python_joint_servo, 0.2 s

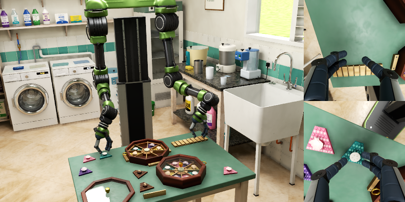R joints -5 -18 94 -39 -60 -106, 367 -253 864, 0 0 -100, -60 80 1, 34, tips 0 -25 145, 12 25 146, -12 25 146. L joints 28 2 85 37 -104 68, 430 330 924, 0 -1 -100, 3 -100 1, 36, tips 0 27 146, 12 -26 147, -12 -26 146. Torso joints 834. Base. Camera 2063 -218 1747, -93 15 -33, 17 98 -4
right.servo_j([-0.094, -0.307, 1.635, -0.686, -1.039, -1.847])
right.gripper.move(0.034)
right.move_thumb(0.000, -0.025, 0.145)
right.move_index(0.012, 0.025, 0.146)
right.move_middle(-0.012, 0.025, 0.146)
left.servo_j([0.481, 0.037, 1.481, 0.642, -1.818, 1.180])
left.gripper.move(0.036)
left.move_thumb(0.000, 0.027, 0.146)
left.move_index(0.012, -0.026, 0.147)
left.move_middle(-0.012, -0.026, 0.146)
torso.move(0.834)
base.move(0.000, 0.000, 0.000)

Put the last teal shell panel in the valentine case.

right.servo_j([-0.099, -0.288, 1.566, -0.707, -1.007, -1.800])
right.gripper.move(0.029)
right.move_thumb(0.000, -0.022, 0.145)
right.move_index(0.012, 0.022, 0.146)
right.move_middle(-0.012, 0.022, 0.146)
left.move_thumb(0.000, 0.026, 0.146)
